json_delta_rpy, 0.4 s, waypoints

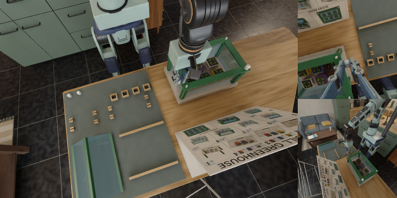R 523 149 203, 0 -1 -100, 0 -100 1, 17. Base. Camera 749 -22 673, -37 7 -93, 30 95 -4

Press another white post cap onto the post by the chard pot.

{"arm": {"position": {"x": 15.0, "y": 33.2, "z": -9.7}, "rotation": {"roll": 0.1, "pitch": -0.4, "yaw": -0.3}, "grip": 0.07}, "base": {"forward": 0.0, "left": -0.1, "turn_left": 0.0}}
